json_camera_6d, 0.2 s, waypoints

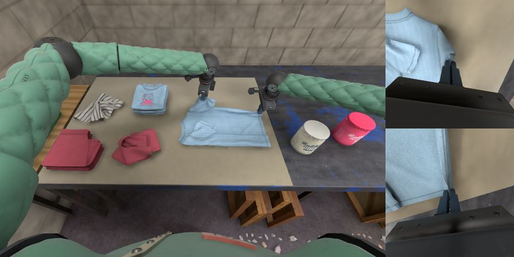R 354 -92 888, 1 49 87, 2 -87 49, 4. L 55 -162 875, -4 48 88, 24 -85 47, 2. Base. Head 0 52. Camera 1517, 0 -61 -79
{"right": {"position": [0.354, -0.092, 0.888], "rotation": [-1.000, -0.016, 0.018, 0.023, -0.874, 0.486], "gripper": 0.004}, "left": {"position": [0.055, -0.162, 0.875], "rotation": [-0.970, -0.229, 0.076, 0.237, -0.848, 0.475], "gripper": 0.002}, "base": [0.000, 0.000, 0.000], "head": [-0.001, 0.899]}

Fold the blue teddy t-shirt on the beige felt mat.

{"right": {"position": [0.355, -0.078, 0.868], "rotation": [-1.000, -0.018, 0.016, 0.023, -0.898, 0.440], "gripper": 0.006}, "left": {"position": [0.055, -0.127, 0.821], "rotation": [-0.995, -0.094, -0.041, 0.070, -0.915, 0.398], "gripper": 0.000}, "base": [0.000, 0.000, 0.000], "head": [-0.001, 0.899]}
